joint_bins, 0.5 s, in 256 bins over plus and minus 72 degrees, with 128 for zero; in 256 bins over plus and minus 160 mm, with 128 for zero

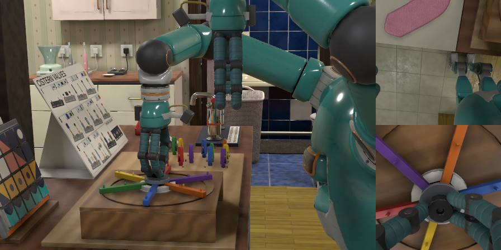R joints 136 40 -89 87 114 -86 1, 489 14 119, 0 -1 -100, 30 95 -1, 18, tips 0 -17 145, 12 17 146, -12 18 146. L joints 169 94 -97 108 -48 116 -35, 345 296 324, 0 0 -100, 0 -100 0, 126, tips 0 75 145, 12 -74 147, -12 -74 147. Torso joints 392. Base. Camera 353 1223 466, 6 -98 -20, -100 -6 -2

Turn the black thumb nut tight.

138 127 113 128 139 138 234 5 128 128 128 128 128 128 128 128 128 128 128 128 128 128 128 128 255 128 128 128 128 128 128 128 128 128 129 128 128 128
